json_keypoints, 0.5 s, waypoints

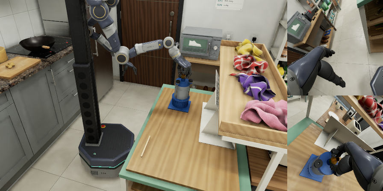R 592 -214 1047, 0 0 -100, 93 -37 0, 21, tips 14 29 124, 24 65 126, 6 64 125, -9 40 60, -21 40 55. L 191 289 797, 0 0 -100, -96 -29 0, 96, tips 15 12 123, 21 -106 124, 4 -106 125, -13 -107 122, -28 -104 102. Base. Camera 370 -1439 1655, -2 85 -53, 100 4 2
{"right": {"points": [592.2, -214.4, 1167.2, 573.2, -206.7, 1047.3, 610.9, -221.6, 1047.2], "thumb": [14.0, 28.5, 124.4], "index": [24.0, 64.7, 125.8], "middle": [5.8, 63.6, 125.3], "ring": [-9.4, 40.5, 60.3], "little": [-20.7, 39.9, 54.5]}, "left": {"points": [190.8, 289.1, 916.8, 135.3, 271.8, 796.9, 246.2, 306.0, 796.8], "thumb": [15.0, 12.0, 123.1], "index": [21.1, -105.7, 124.2], "middle": [4.0, -106.2, 125.3], "ring": [-12.6, -106.9, 121.5], "little": [-28.2, -104.4, 102.2]}, "base": [0.0, 0.0, 0.000]}

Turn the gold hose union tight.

{"right": {"points": [592.4, -212.8, 1168.1, 589.2, -200.2, 1048.0, 596.3, -225.7, 1048.1], "thumb": [18.0, 45.4, 119.4], "index": [22.0, 54.2, 122.7], "middle": [5.6, 55.8, 122.5], "ring": [-10.0, 41.3, 56.5], "little": [-21.1, 40.9, 51.2]}, "left": {"points": [190.9, 289.1, 917.0, 135.4, 271.9, 797.0, 246.3, 306.1, 796.9]}, "base": [0.1, 0.1, 0.000]}
